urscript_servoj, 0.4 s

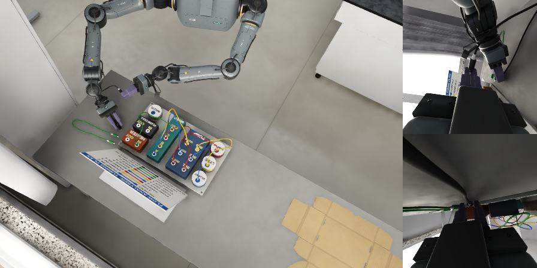R joints 91 62 -113 76 -15 29 -104, 669 -369 779, 56 59 -57, -72 69 0, 21. L joints 64 -10 -90 74 23 -34 -32, 561 -336 906, 72 -70 0, 0 0 -100, 4. Torso joints 216. Base. Camera 1344 82 2249, -42 -2 -91, -13 99 4
servoj([1.5832, 1.0785, -1.9777, 1.3205, -0.2629, 0.5056, -1.8144]) # right
rq_move(198) # right
servoj([1.1126, -0.1680, -1.5742, 1.2882, 0.3928, -0.5936, -0.5551]) # left
rq_move(244) # left
set_torso([0.216])
set_base([0.000, 0.000, 0.0000])

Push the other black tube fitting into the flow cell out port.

servoj([1.5867, 1.0800, -1.9796, 1.3257, -0.2670, 0.4989, -1.8182]) # right
rq_move(255) # right
rq_move(255) # left
set_base([0.000, 0.000, -0.0002])
